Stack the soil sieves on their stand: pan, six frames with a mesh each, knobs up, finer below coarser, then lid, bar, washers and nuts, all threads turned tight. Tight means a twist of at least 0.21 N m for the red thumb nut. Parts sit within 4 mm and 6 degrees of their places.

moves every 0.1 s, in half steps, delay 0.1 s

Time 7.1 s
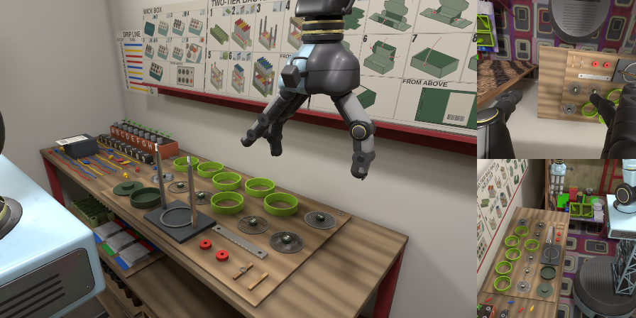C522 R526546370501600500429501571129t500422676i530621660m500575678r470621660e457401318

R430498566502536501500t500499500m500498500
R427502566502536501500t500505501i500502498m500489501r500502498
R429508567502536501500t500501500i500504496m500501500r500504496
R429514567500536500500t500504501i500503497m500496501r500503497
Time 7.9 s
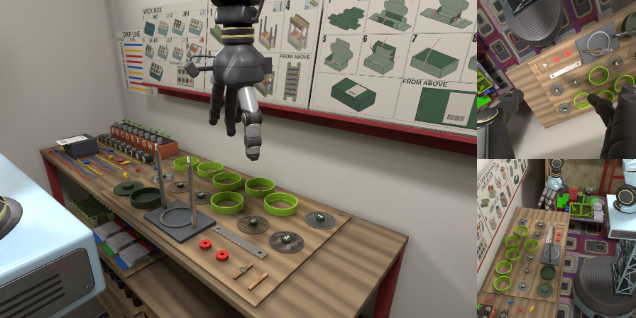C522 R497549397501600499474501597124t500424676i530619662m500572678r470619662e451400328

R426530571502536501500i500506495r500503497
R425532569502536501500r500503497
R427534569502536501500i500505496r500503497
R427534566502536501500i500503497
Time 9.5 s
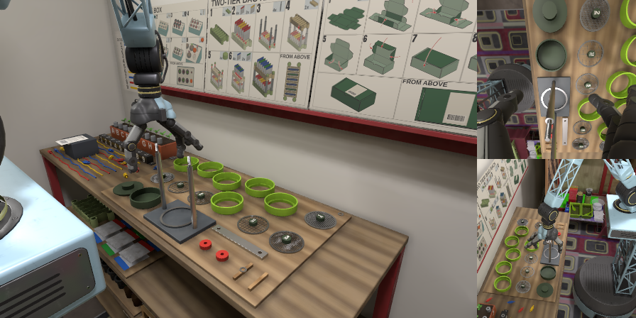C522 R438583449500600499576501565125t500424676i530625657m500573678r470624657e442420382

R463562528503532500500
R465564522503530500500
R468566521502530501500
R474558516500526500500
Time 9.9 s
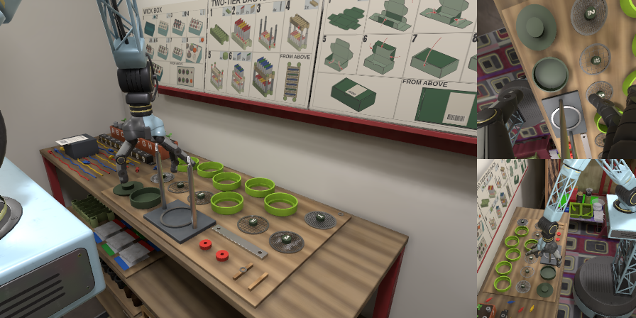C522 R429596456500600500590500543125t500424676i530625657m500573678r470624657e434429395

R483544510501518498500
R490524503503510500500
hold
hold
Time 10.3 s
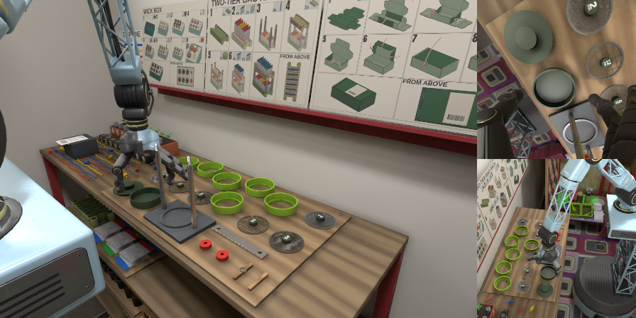C522 R425606458500600500596500529125t500424676i530625657m500573678r470624657e429436403

hold
R498518499t500502500m500498500
R498534499t500505500m500494500
R498540499t500509500m500491500
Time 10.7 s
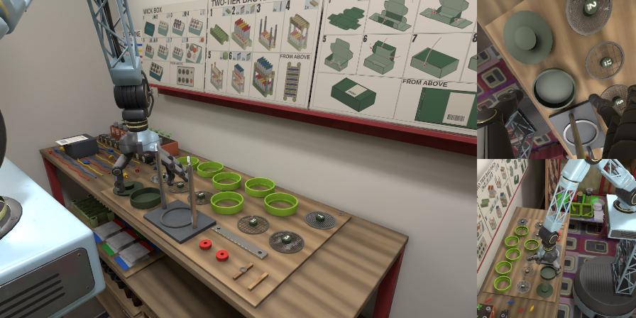C522 R425607458500600500596500529125t500425676i530625657m500573678r470624657e429437403

R498536499t500511500m500489500
R500526497t500509500m500489500
R500518497t500507500m500494500
Rt500505500m500494500
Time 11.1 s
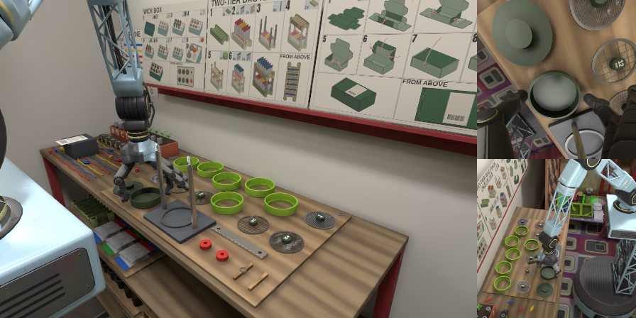C522 R425614458500600500596500529103t500435676i530625657m500561678r470624657e429442407

R500504500t500506500m500495500
Rt500497500
R502500501t500502501i500496503m500490500r500496503
R503488502t500507501i500493506m500483500r500493506
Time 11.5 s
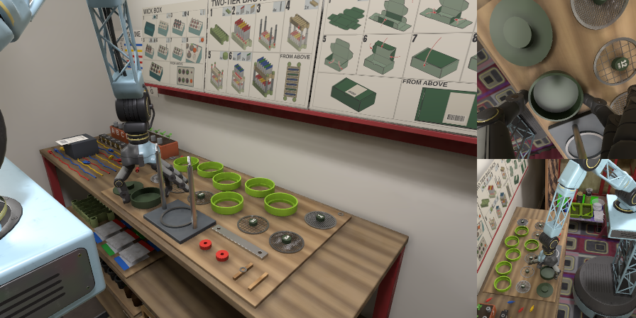C522 R425615458500600500596500529096t500438676i530625657m500557678r470624657e429442408

R509476504500498500500t500511500i500493506m500482499r500492506
R531472515500492500500t500514500i500492506m500481498r500492506e533482481
R556474525500488500500t500515499i500492506m500482498r500492506e551488482
R578478525500486500500t500512500i500492506m500483499r500492505e563492483
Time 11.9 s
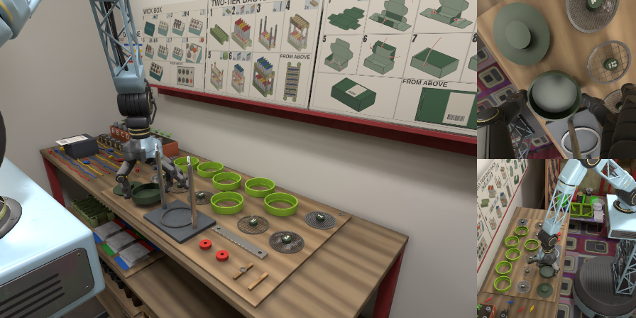C522 R428611459500600500595500532093t500437676i530617663m500553678r470616664e432440406

R586480516500484500500t500511500i500492505m500485499r500492505
R596484506500484500500t500509500i500492505m500486499r500492505
R601486495500484500500i500492505m500486499r500492505
R604490480500484500500t500508500i500492505m500487499r500492505
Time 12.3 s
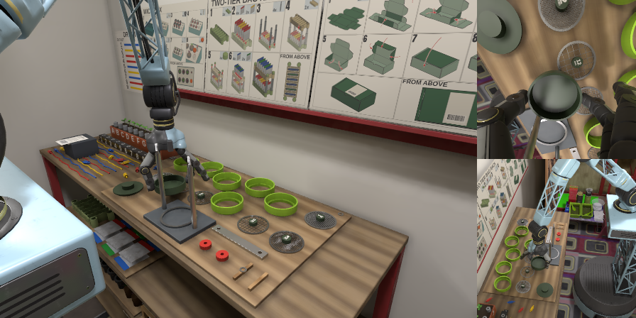C522 R446606463500600500590500543093t500438676i530607670m500554678r470607670e446439402

R597492466500486500500i500493504r500491504
R571494444500492500500i500496502m500488499r500493503
R538496424i500498501
R493498419500506500500i500498501
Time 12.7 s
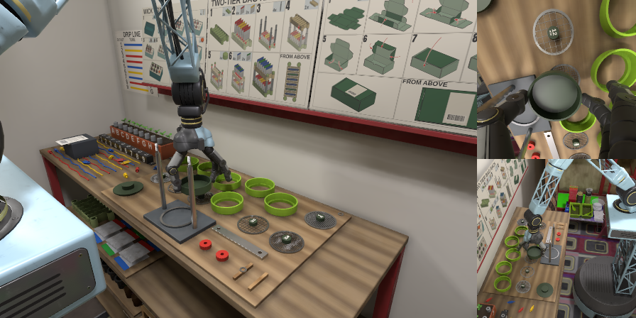C522 R466604456500600500586500552093t500437676i530599675m500554678r470596675e459437395

R457500421500514500500t500509500m500486499
R446504428498516499500t500512500i500499500m500480498
R453504435498514499500t500513500m500479498
R468504448497512500500t500514500i500499500m500479498
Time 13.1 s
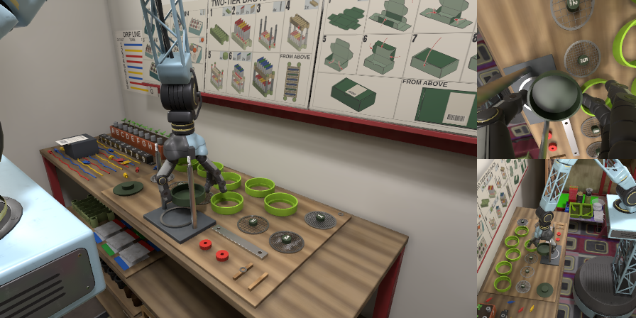C522 R460603439500600501589499545093t500438676i530597676m500554678r470595676e454430390

R480504459499508502500i500498501
R489502478
hold
hold
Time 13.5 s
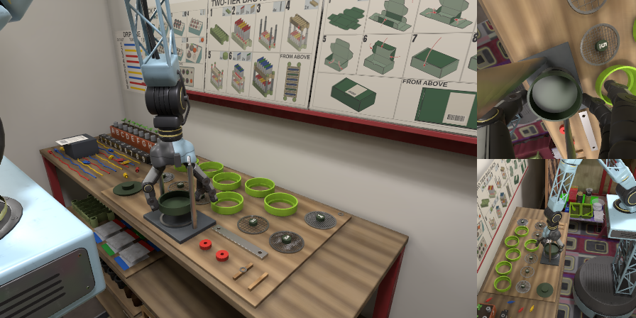C522 R455604430500600501592500539092t500438676i530595676m500554678r470595676e450427389

hold
hold
hold
R500504500
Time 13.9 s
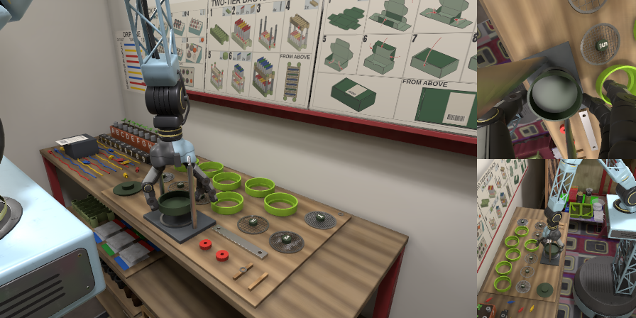C522 R455604430500600500592500539092t500438676i530595676m500554678r470595676e450427389

hold
hold
hold
R502514501
R504526501
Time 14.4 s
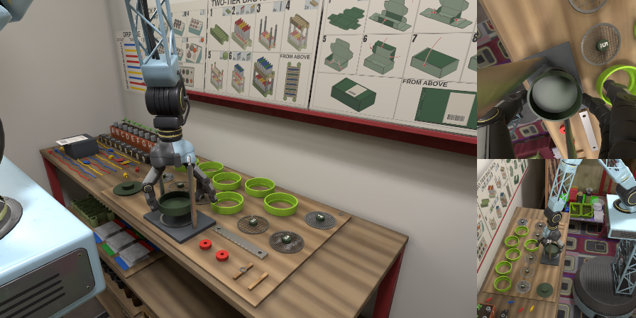C522 R455604430500600500592500539092t500438676i530595676m500554678r470595676e450428389

R503530502
R500528500
R500522497
R501516498
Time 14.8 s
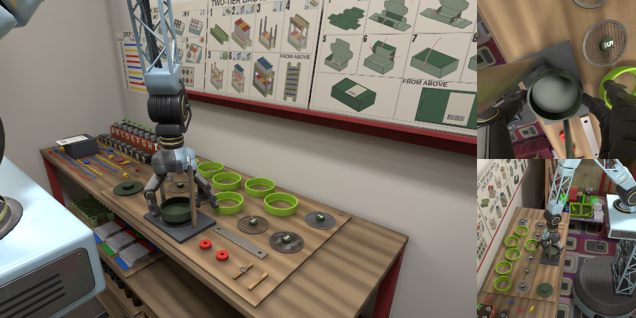C522 R455610430500600500592500539092t500438676i530595676m500554678r470595676e451432393

R500510500
R500506500
R498506499
hold
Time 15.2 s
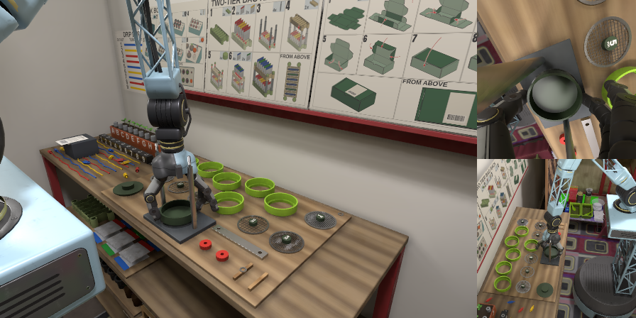C522 R455612430500600501592500539092t500438676i530596676m500554678r470595676e451433395

hold
hold
R500504500t500507500i500499500m500489499
R500506500t500499500i500499500m500499500
Ri500499500m500501500
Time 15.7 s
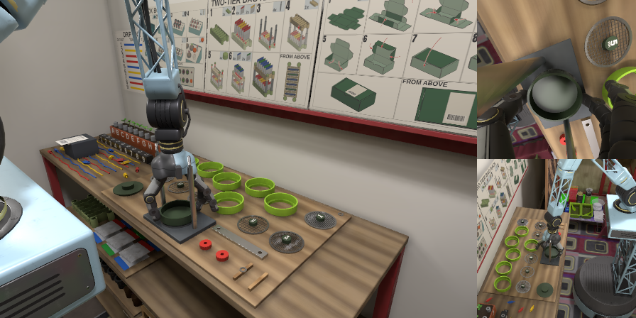C522 R455612430500600501592499539093t500438676i530597675m500554678r470595676e450433395

R500502500i500499501
R502486501t500499500i500499501m500501500
R502468501e510474468
R504454508t500494501i500501499m500505500r500502499e507466459
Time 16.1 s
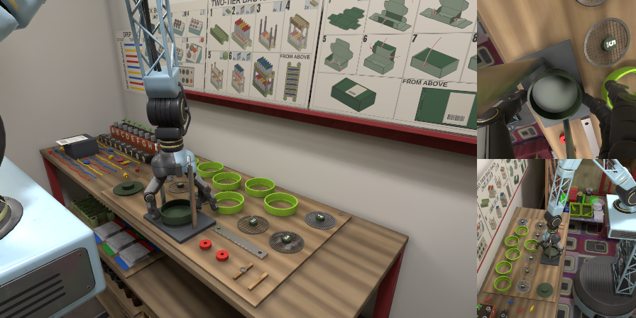C522 R455610430500600501592500539097t500436676i530597676m500556678r470595676e450432394

R510450521498498499500t500487501i500514492m500512500r500514492e506468460
R519462543498494499500t500484500i500517490m500516500r500520489e510482475
R529478557501490498500i500516490m500513500r500518489e515500493
R536492564501486498500i500515489m500507500r500513491
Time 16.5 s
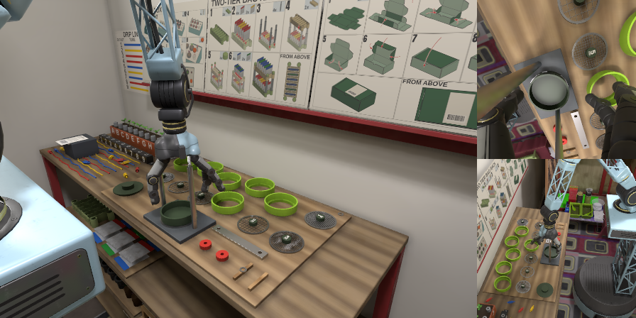C522 R458600437501600501591499542123t500423676i530610668m500569678r470610668e451427388

R537498565501480498500t500498500i500512491r500511492
R537500562501474498500
R534504560501470498500t500502500i500504497r500505496
R527506563501468498500t500503500
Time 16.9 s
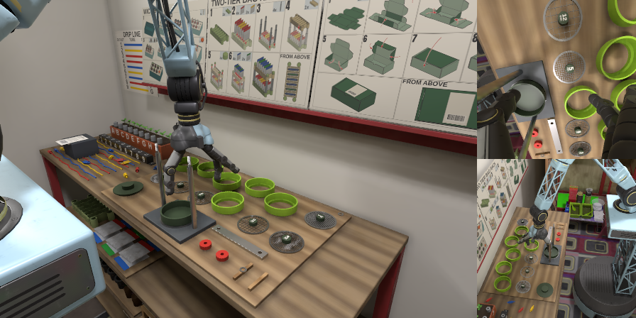C522 R466599451502600501582498557131t500419676i530624658m500573678r470624658e457431390

R522508567502466497500t500503500
R509508575504466498500t500503500
R497510581503466500500t500503500i500502498
R484512589503466500500
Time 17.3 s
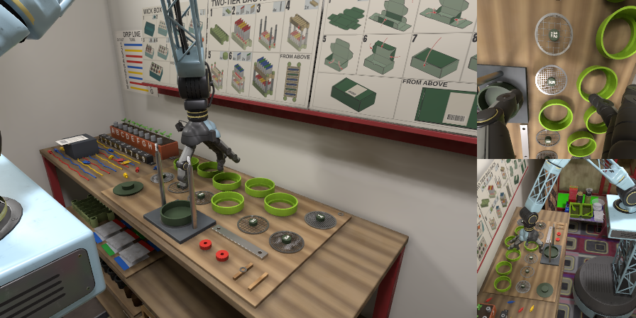C522 R469601466502600503565496576127t500423676i530623659m500573678r470623658e463438395

R475512595504468498500
R464510597504470498500
R460510596504470498500e494548540
R459512593504470498500
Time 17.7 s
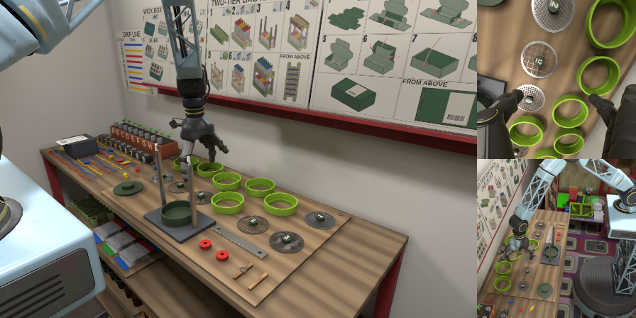C522 R463603487502600505544495589125t500425676i530623659m500573678r470623658e463448403

R457512592503470500500
R455512593503470500500
R455512593504470498500
R458512588506470499500
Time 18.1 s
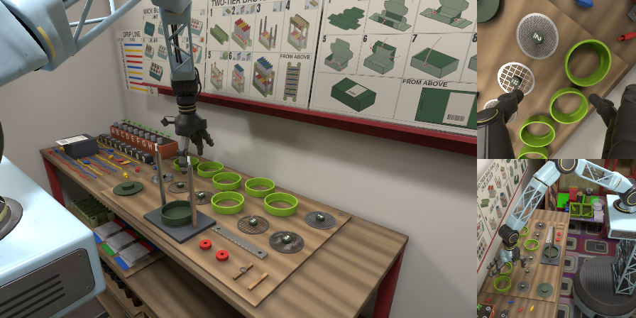C522 R454605507502600506523494597125t500425676i530623659m500573678r470623658e462461413

R458510581504472501500
R467510565503478500500
R474508548503484500500
R486504524
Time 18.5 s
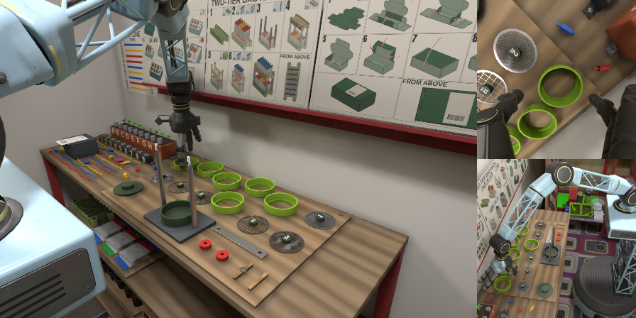C522 R446607523500600507504493600125t500425676i530623659m500573678r470623658e457475421

R495502507503498500500
hold
hold
R503516502t500502500i500502498m500497500
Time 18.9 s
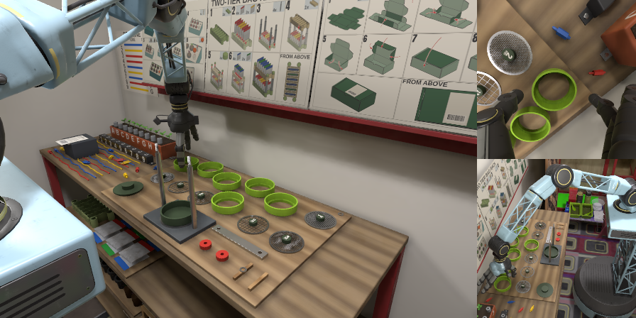C522 R444607525501600508501492600125t500425676i530623659m500573678r470623658e456477422

R503530502t500505500m500493500
R503536502t500508500m500490500
R503530500t500510500m500489500
R501522498t500508500m500489500
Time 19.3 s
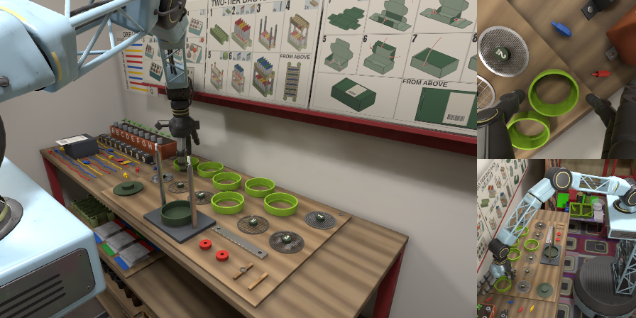C522 R445612526500600508501492600112t500430676i530622660m500566678r470623658e456480423

R500516500t500507500m500495500
Rt500506500m500495500
Rt500507500m500496500
Rt500497500
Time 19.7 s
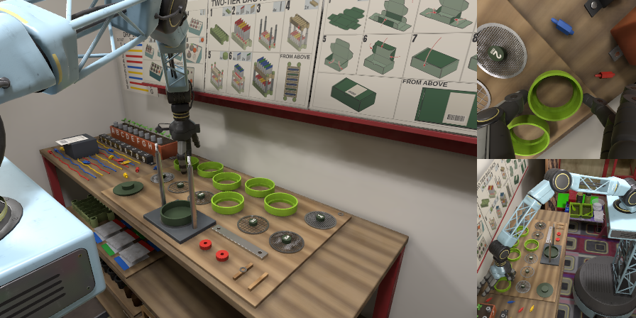C522 R445615526500600509501491600098t500437676i530622660m500558678r470623658e456483424

R501500498t500501500i500500499m500489500r500499501e510498497
R498488496t500506500i500496503m500482499r500495504
R494476491500504500500t500510500i500493506m500483499r500491507
R480466469502514501500t500516499i500494505m500481498r500491507
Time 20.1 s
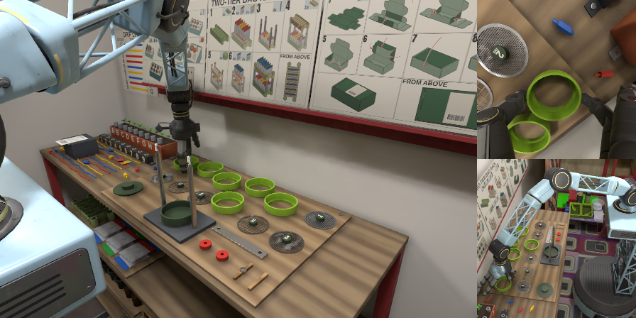C522 R445613525501600509502491600095t500436676i530616664m500554678r470620661e457482424

R474464443500522500500i500495503r500492506
R487466420500528500500i500495503r500492505
R505472406499532502500t500513500r500492505
R528478400499532502500t500512500i500501499m500482498r500492505
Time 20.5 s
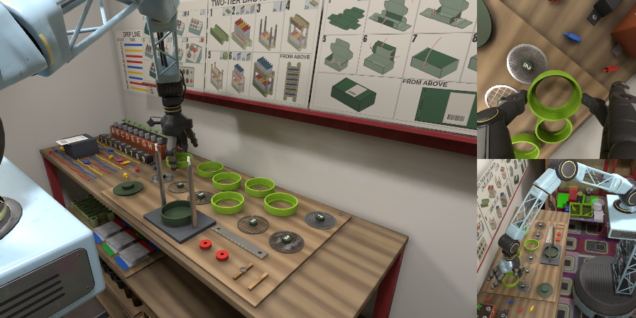C522 R441606512502600510520490598094t500437676i530605672m500554678r470609669e454467418

R543482403497530500500t500511500m500483499r500492505
R549486405497528500500t500510500m500484499r500493504
R554490406497526500500m500485499
R554490406497528500500
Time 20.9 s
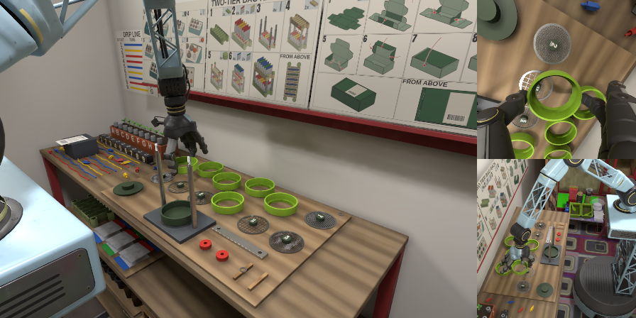C522 R451602491504600509541490591094t500437676i530603674m500554678r470601674e455450408

R551492406497528500500m500486499r500498501e513450453
R546492406498530499500t500509500r500498501e510450454
R543492403500532500500e502452455
R533494401499534502500
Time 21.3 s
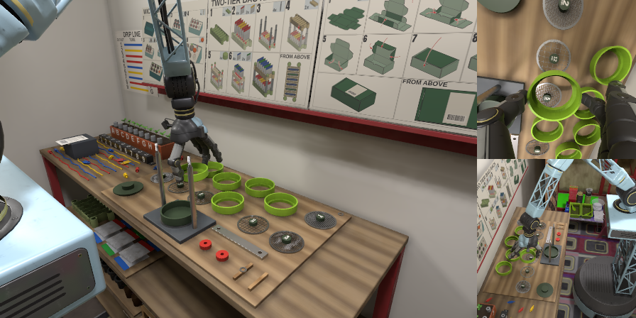C522 R461599470505600508560490579094t500437676i530603674m500554678r470598675e457439398

R522496403497536500500
R510496409498536499500
R495498416498536499500
R482500424497534500500
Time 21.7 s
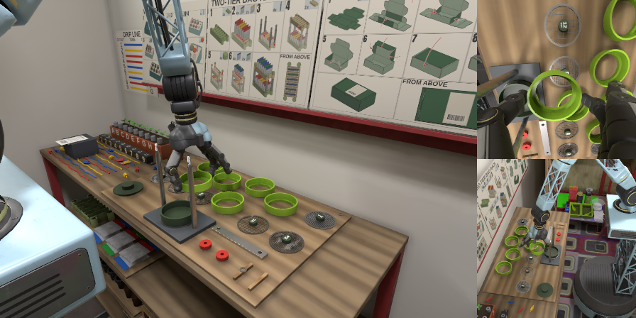C522 R465598450507600506579491560094t500437676i530603674m500554678r470598675e453430390

R473502430497534500500
R466504440498532499500
R461504448498528499500
R466506462500522500500
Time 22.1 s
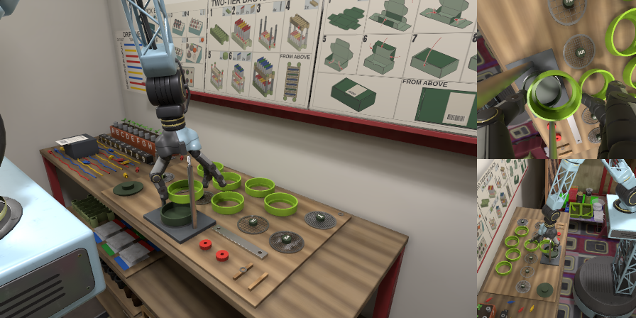C522 R459598435508600504592491539094t500437676i530603674m500554678r470598675e444425388

R475506473500516500500
R487502484497508500500
R493502495
R500502500
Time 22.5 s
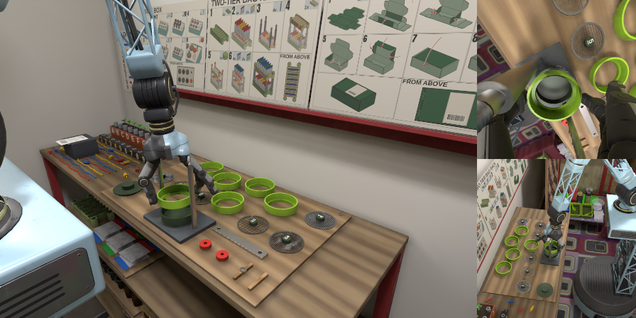C522 R455599430509600503595491529094t500437676i530603674m500554678r470598675e438423387

hold
R500502500
R503512500
R504524501
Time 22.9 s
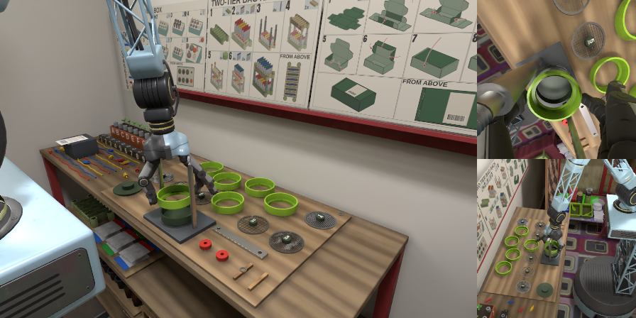C522 R455599430508600502595491529094t500437676i530603674m500554678r470598675e438423387

R504528501
R502526501
R500520500
R498516499
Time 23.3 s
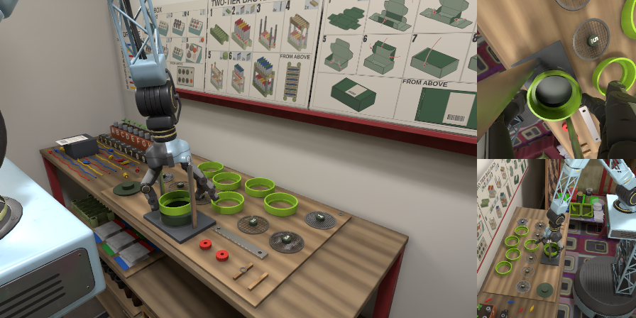C522 R455604430508600502595491530094t500437676i530603674m500554678r470598675e438427392

R498512499
R498508499
hold
hold
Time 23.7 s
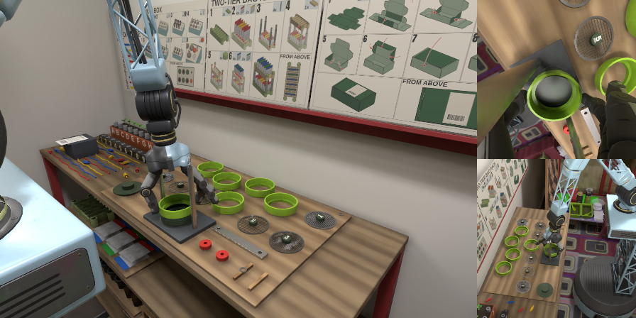C522 R455606430508600502595491529094t500437676i530603674m500554678r470598675e438428394

hold
R500504500t500505501i500503498m500493500
Rt500501500i500501500m500500501
Rt500499500m500501500
R500500500t500499500
R498490499t500498500m500500499
